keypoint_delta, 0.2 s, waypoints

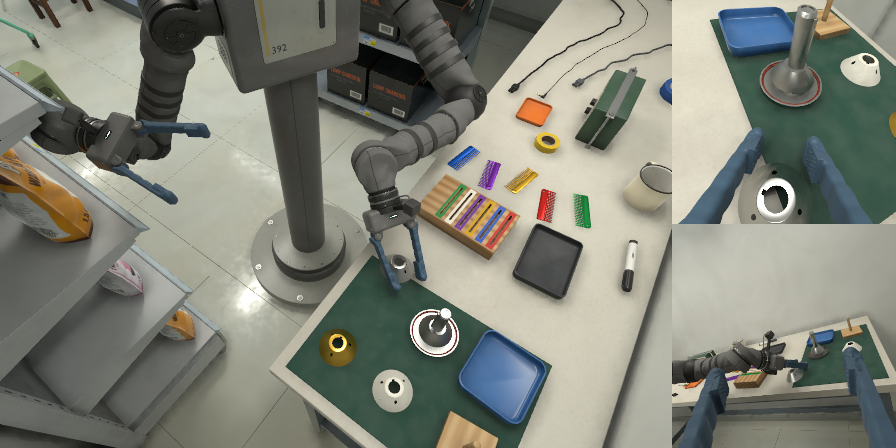R -266 524 482, 96 7 -29, -30 21 -93, 124. L 148 766 375, 30 65 -70, -92 0 -39, 44. Camera 797, 0 83 56, 100 0 0

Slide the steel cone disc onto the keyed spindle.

L495504516518502510478502493
